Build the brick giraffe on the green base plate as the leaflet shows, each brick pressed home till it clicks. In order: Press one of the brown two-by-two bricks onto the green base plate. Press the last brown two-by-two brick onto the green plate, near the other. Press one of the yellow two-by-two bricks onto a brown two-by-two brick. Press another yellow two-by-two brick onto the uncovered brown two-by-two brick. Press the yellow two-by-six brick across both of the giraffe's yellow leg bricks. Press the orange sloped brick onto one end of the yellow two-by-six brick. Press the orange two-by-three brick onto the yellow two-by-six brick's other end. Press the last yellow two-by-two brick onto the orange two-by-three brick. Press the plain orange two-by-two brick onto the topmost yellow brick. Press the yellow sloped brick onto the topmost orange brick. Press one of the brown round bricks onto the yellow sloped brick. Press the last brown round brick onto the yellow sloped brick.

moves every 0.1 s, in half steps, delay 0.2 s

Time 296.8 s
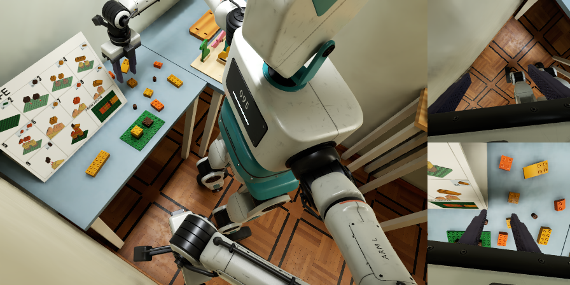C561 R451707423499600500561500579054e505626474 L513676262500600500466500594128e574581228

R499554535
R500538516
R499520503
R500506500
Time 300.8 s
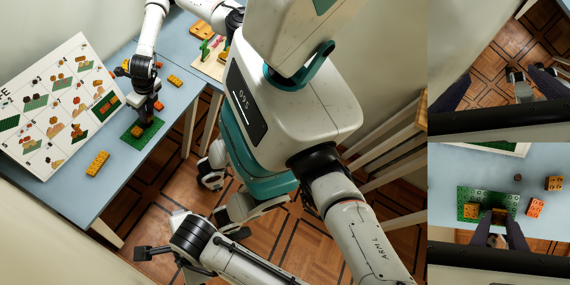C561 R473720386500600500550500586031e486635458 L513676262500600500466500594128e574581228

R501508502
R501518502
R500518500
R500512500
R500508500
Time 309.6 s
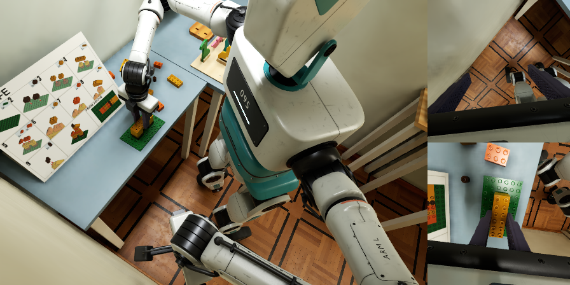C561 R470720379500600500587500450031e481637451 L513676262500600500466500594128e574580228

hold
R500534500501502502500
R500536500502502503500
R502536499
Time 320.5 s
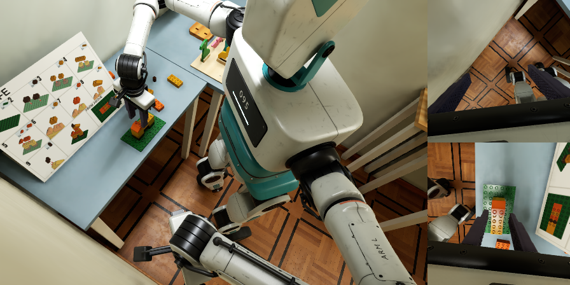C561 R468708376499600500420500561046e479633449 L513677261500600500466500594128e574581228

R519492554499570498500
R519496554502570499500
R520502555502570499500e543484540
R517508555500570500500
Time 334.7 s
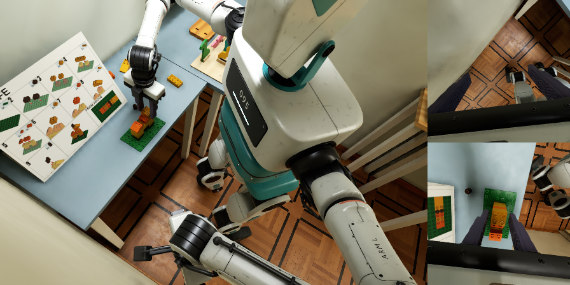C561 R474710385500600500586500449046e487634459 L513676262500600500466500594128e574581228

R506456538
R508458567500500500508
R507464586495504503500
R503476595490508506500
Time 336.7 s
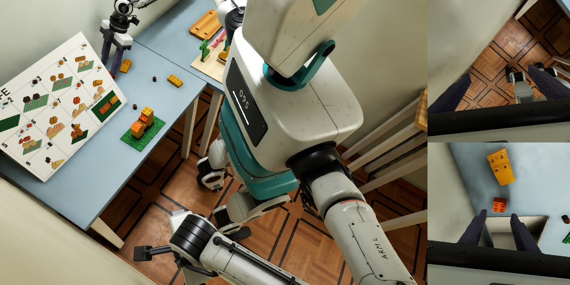C561 R427721440470590468572500431054e513626477 L513677262500600500466500594128e574581228

hold
hold
hold
hold
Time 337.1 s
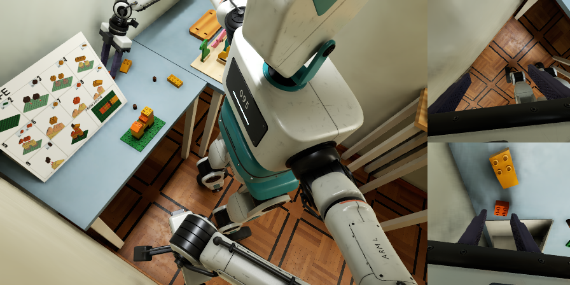C561 R426723441470590468572500431054e511626476 L513677262500600500466500594128e574581228

R502514496
R506528494
R505530497
R502522499
R500512500
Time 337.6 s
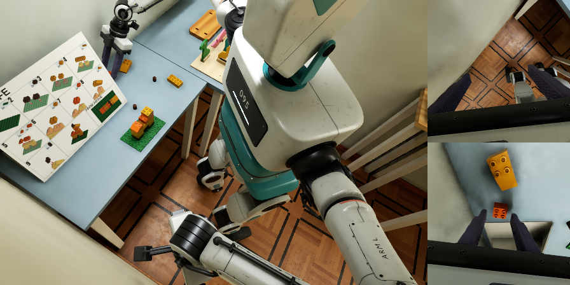C561 R427726440470590468572500431054e510627476 L513677262500600500466500594128e574581228

R500504500
hold
R500500500500500500467
R500500500
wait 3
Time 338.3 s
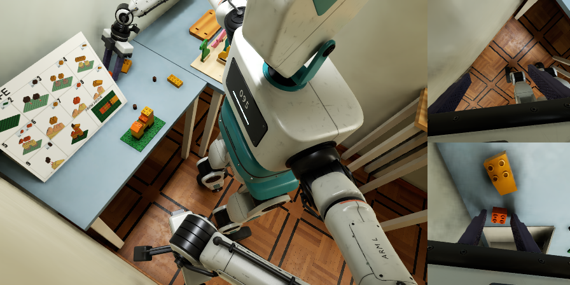C561 R427729440470590468572500431054e509628475 L513677262500600500466500594128e574581228

hold
hold
hold
R503478498500498500490
R509456492500494500500
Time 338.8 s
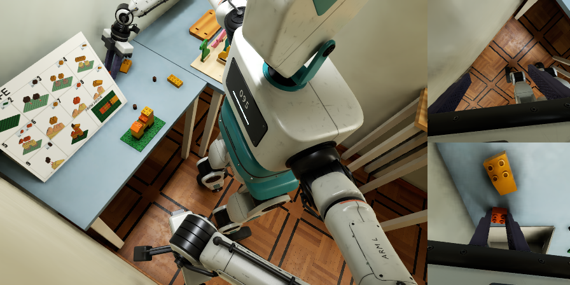C561 R427729440470590468572500431031e509628475 L513677262500600500466500594128e574581228

R533446477500474500500
R560446457500452500500
R577450445500436500500
R584460441499426498500
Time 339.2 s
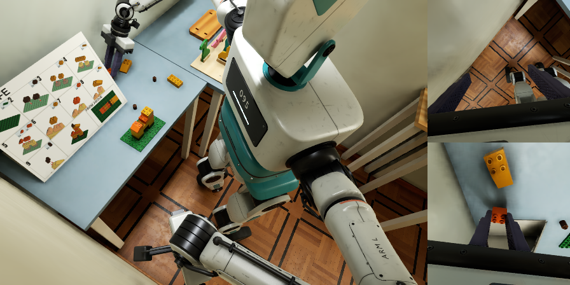C561 R432720436474590465581500441031e515625478 L513677262500600500466500594128e574581228

R582464438499422498500
R580464434499422498500
R575464430499422498500
R569466427499422498500
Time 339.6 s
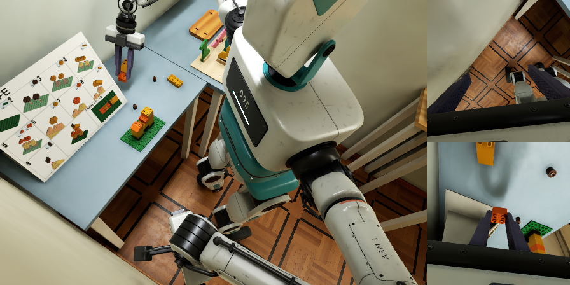C561 R448712425492590457599501484031e518623479 L513677262500600500466500594128e574581228

R562466423499422498500
R554464421499422498500
R546464419499422498500e421510458 Le502500499
R539468418500426500500e416504449
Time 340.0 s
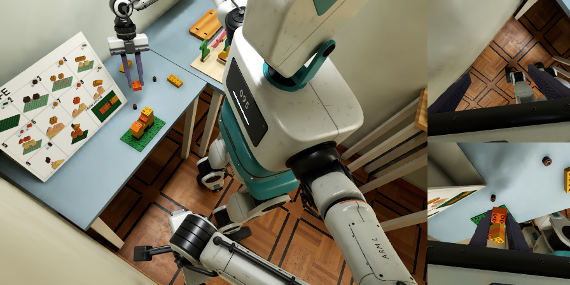C561 R463704409518590460591500542031e511625477 L513677262500600500466500594128e574581228

R534474421500444500500
R530486428501466497500
R518502451499484498500
R510516476
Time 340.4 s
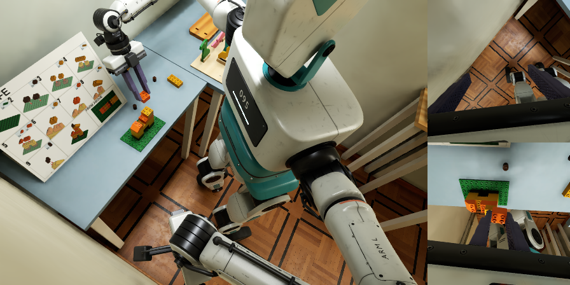C561 R472698392536590475557500582031e495627467 L513677261500600500466500594128e574580228

R504514491
hold
hold
hold
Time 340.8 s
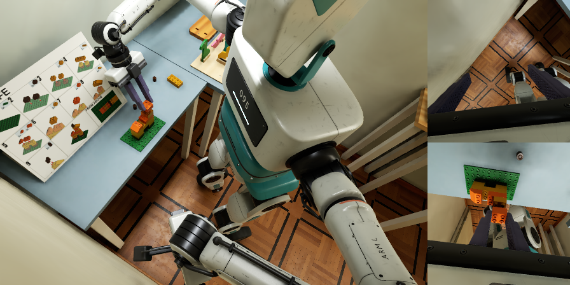C561 R475699385538590478551500586031e490628462 L513676262500600500466500594128e574581228

R498510501
R498518501
R498518501
R500512500
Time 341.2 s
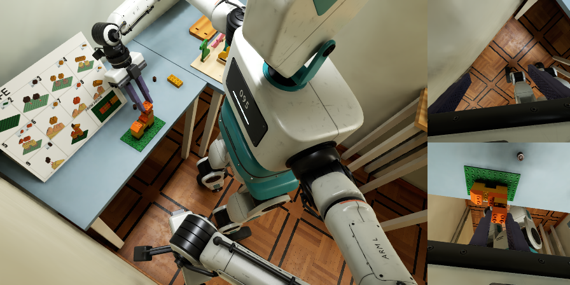C561 R474700385538590477551500586031e490628462 L513677262500600500466500594128e574581228

R500508500
R500510500501500502500
R502518499502500503500
R502528499
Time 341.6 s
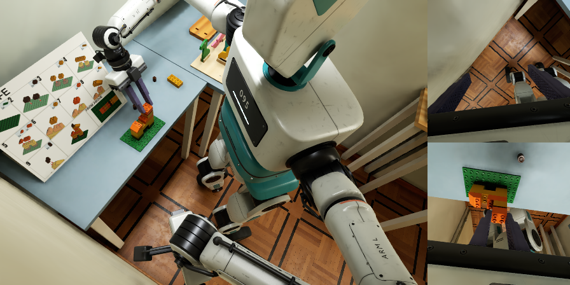C561 R474703385538590477551500586031e489629462 L513676262500600500466500594128e574581228

R502526499501500502500
hold
hold
hold
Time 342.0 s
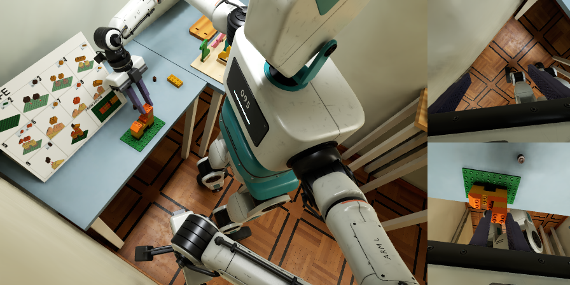C561 R474704385537590478551500586031e489629462 L513676262499600500466500594128e574580228

R500514500
R500504500500500500515
R498500501
hold
hold
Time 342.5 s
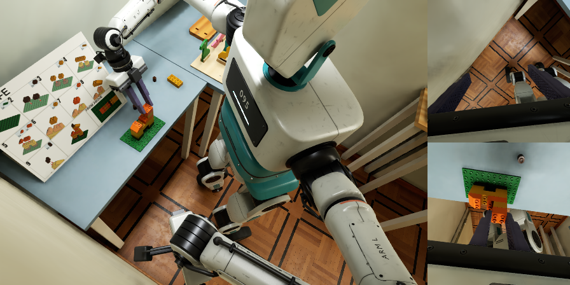C561 R474704385537590478551500586031e489629462 L513677262500600500466500594128e574581228

hold
hold
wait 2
R498484501
R492468507
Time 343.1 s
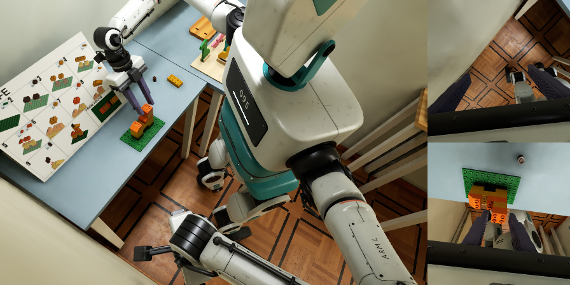C561 R474704385537590478551500586046e490629462 L513676262500600500466500594128e574581228

R474464526
R452472545501504502508
R436490562503516505500
R429504570507532508500
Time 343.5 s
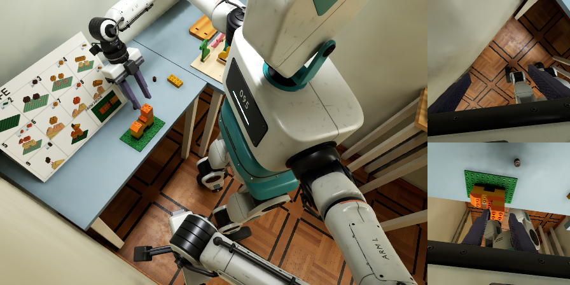C561 R469697390536591478552500585046e491627464 L513676261500600500466500594128e574581228

R435514580511550512500
R443522585516564516500
R453530591521568516500
R464534594523568512500
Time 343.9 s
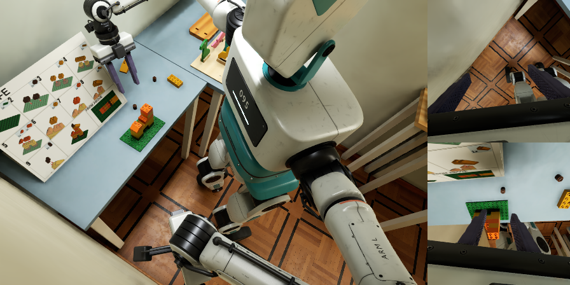C561 R456699405523594475574500567054e497627468 L513677262500600500466500594128e574581228

R469536596524568510500
R475536597523568508500
R478536600523568503500
R481536600523564501500
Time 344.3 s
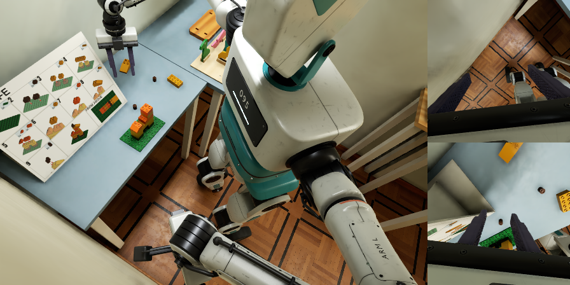C561 R447707428502599486599500515054e509625476 L513676262500600500466500594128e574581228

R482538598518548499500
R483540595511530499500
R486542589506514499500
R487542574503504501500
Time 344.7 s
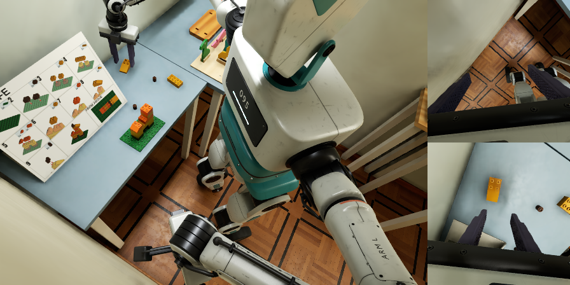C561 R444714447500600498598499480054e510625476 L513677261500600500466500594128e574581228

R492538546
R494532522
R499520507
hold
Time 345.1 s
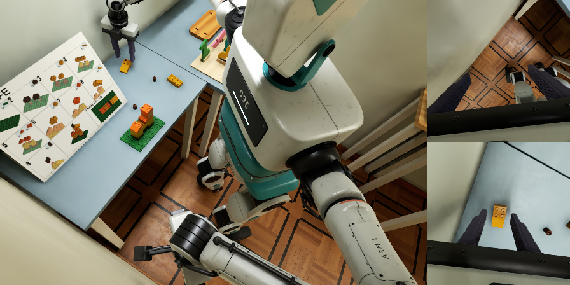C561 R442723461500600499597499476054e509626476 L513676262500600500466500594128e574581228

hold
hold
R502514496
R504528495
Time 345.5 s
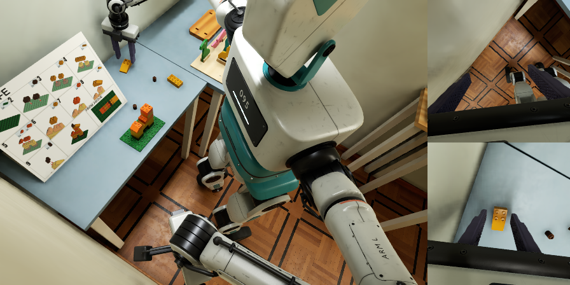C561 R442725461500600500597500476054e509627475 L513676262500600500466500594128e574581228

R502530496
R501522497
R502512499
hold
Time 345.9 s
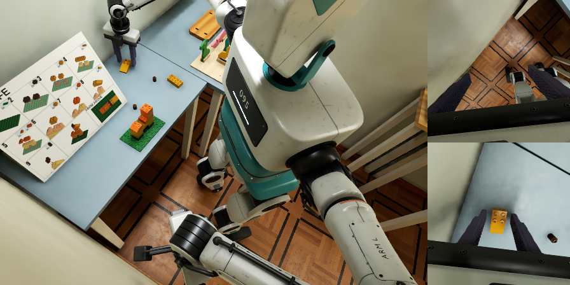C561 R442730460500600500597500476054e508628475 L513677262500600500466500594128e574581228

hold
R500500500500500500467
hold
hold
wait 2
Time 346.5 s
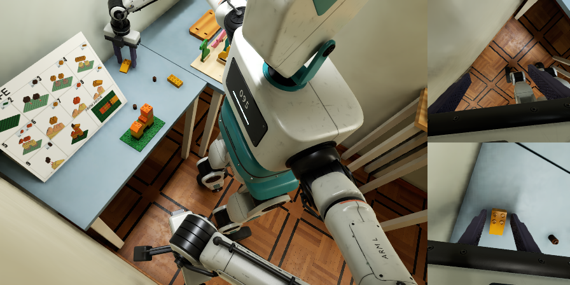C561 R442731460500600500597500476054e507628475 L513677262500600500466500594128e574581228

hold
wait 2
R501480497
R502460492500494500500
R512448473500476500500
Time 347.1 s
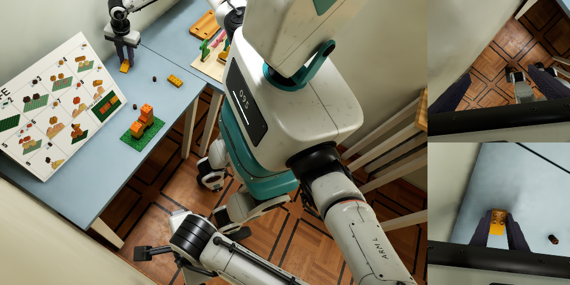C561 R442731460500600500597500476031e507628475 L513677262500600500466500594128e574581228

R521448451500454500500
R526456440502438499500
R526468440502430499500
R526474440499426498500
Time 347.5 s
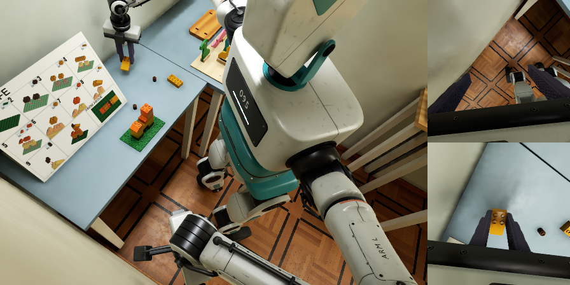C561 R445721454499600500600501494031e511626477 L513676262500600500466500594128e574581228

R526474440499426498500
R526474440499426498500
R526476440499426498500
R526476440499426498500
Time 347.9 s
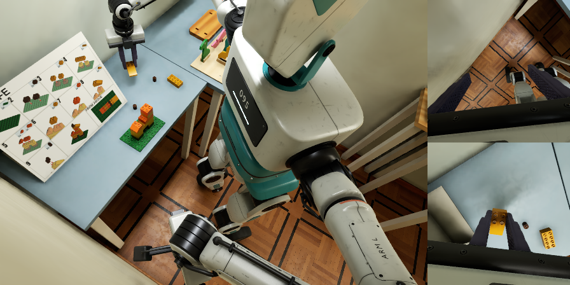C561 R450714441500600500588500547031e513625477 L513677262500600500466500594128e574581228

R526476440500426500500
R526476440500426500500
R526476440499428498500
R527476441499428498500
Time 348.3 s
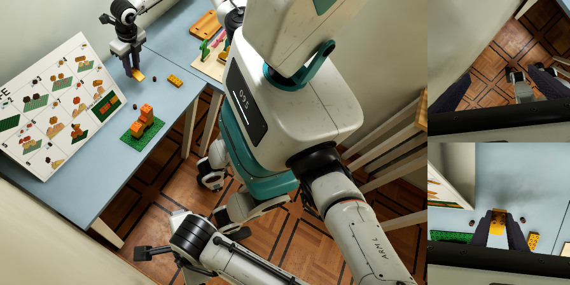C561 R456709428500600500549500587031e511625477 L513677262500600500466500594128e574581228

R524476441500426500500
R524476441500426500500
R526474440499426498500e467502482
R526474440499426498500e462498478
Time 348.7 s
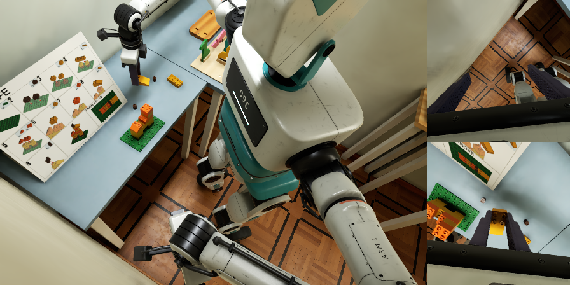C561 R461703415500600500496500600031e507626474 L513677262500600500466500594128e574581228

R526476440500426500500
R527476439500428500500
R526476437500430500500
R527480434500446500500
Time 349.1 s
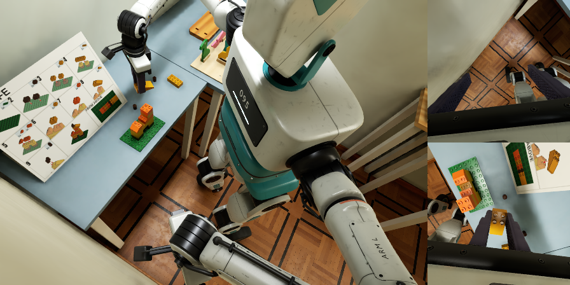C561 R467698402500600500443500582031e499627470 L513677262500600500466500594128e574581228

R528488436499466498500
R518502455499484498500
R509516479
R503514494
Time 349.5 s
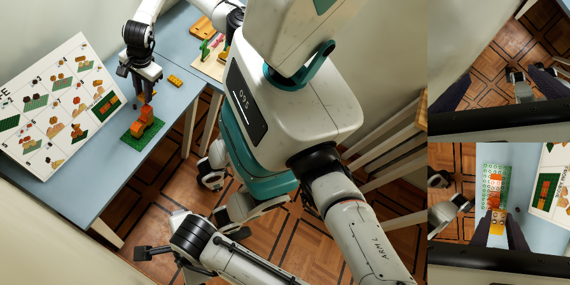C561 R473693388500600500415500552031e489628461 L513676262500600500466500594128e574580228

hold
hold
R499510498
R499520498
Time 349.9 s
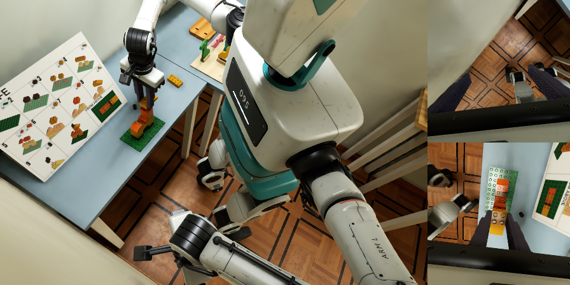C561 R474696385500600500414500551031e487629459 L513676262500600500466500594128e574581228

R499520498
R499512498
R498508501
R500510500
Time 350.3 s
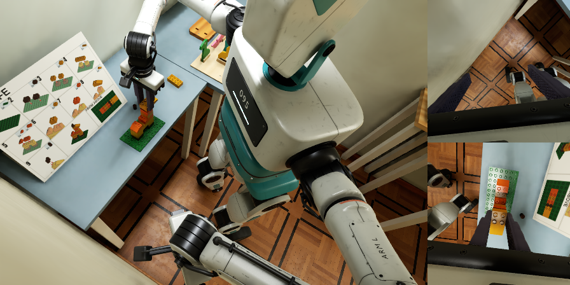C561 R474699385500600500414500551031e486630459 L513677262500600500466500594128e574581228

R501518502
R501528502
R501530502
hold
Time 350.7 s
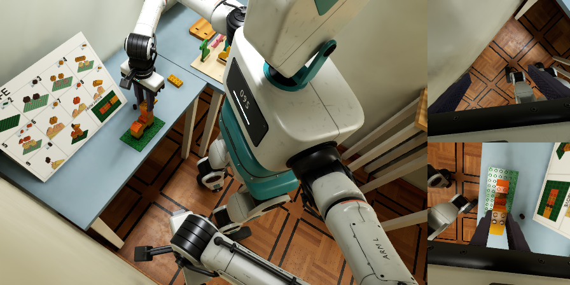C561 R474699384500600500414500551031e486631458 L513676261500600500466500594128e574580228

hold
R501512502
R500498500
R501496502
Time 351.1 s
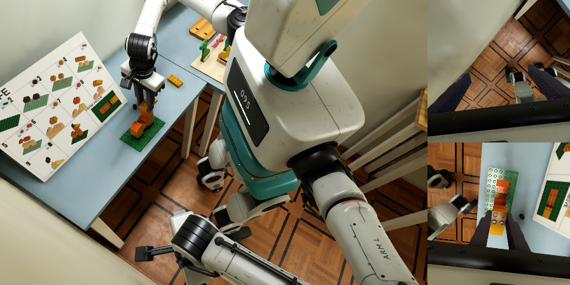C561 R474699384499600500414499551031e487631459 L513677261500600500466500594128e574580228

R501500502
R501504502
R500508500
R500516500
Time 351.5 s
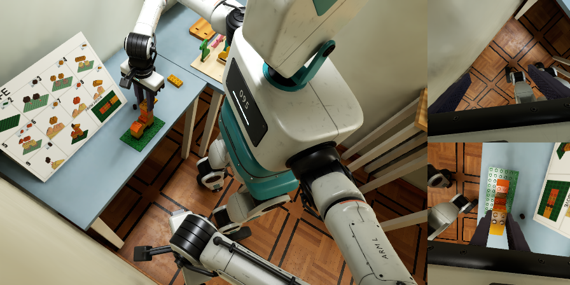C561 R474699385500600500414500551031e487631459 L513676262500600500466500594128e574581228

R500524500
R500522500
hold
hold
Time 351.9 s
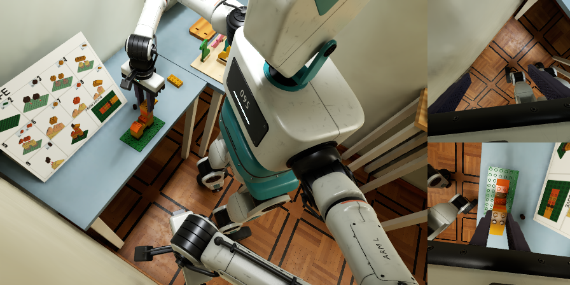C561 R474700385500600500414500551031e487631459 L513676262499600500466500594128e574580228

hold
R500510500500500500500
R500502500500500500515
hold
R500500500
hold
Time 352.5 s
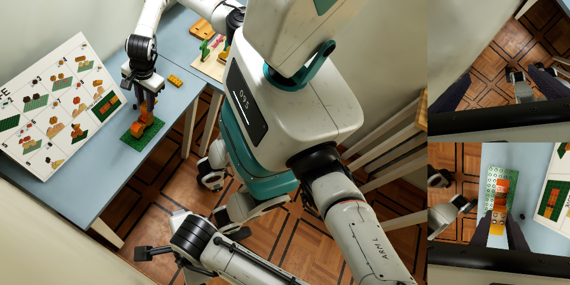C561 R474700385500600500414500551031e487631459 L513677262500600500466500594128e574581228

hold
hold
R501484502e500488500
R504468507e505480509
R518468527
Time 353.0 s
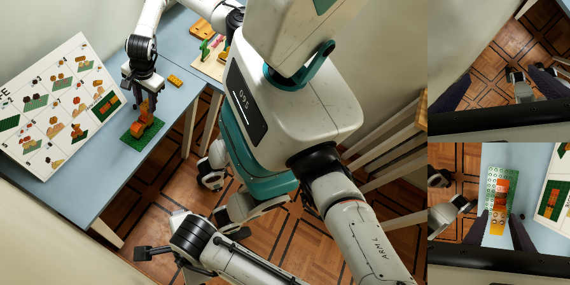C561 R474700385500600500414500551046e487631459 L513676262500600500466500594128e574581228

R530478549500502500492
R535494570500518500500
R533512582500534500500
R521528585499552498500
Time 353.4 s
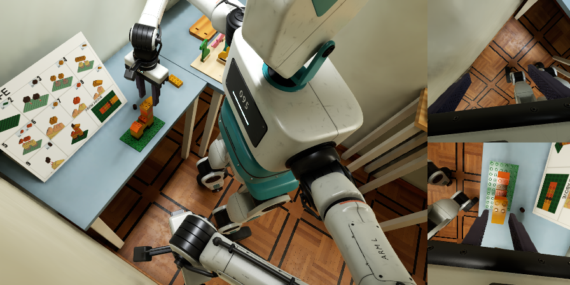C561 R477694390499600500414499551046e492627464 L513677261500600500466500594128e574581228

R505536582499564498500
R494540579502568499500
R486542577502570499500
R482544577502570499500
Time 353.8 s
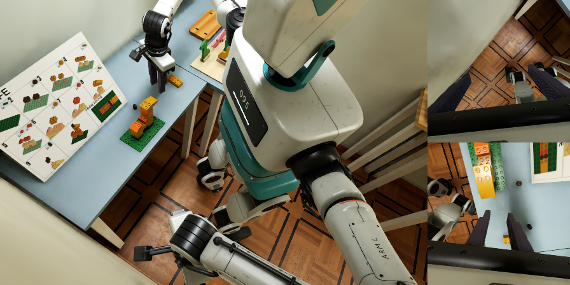C561 R482699408500600499438500579038e513624477 L513676262500600500466500594128e574581228

R479544576500566500500
R479548576500552500500
R478550579500534500500
R479552572501516502500
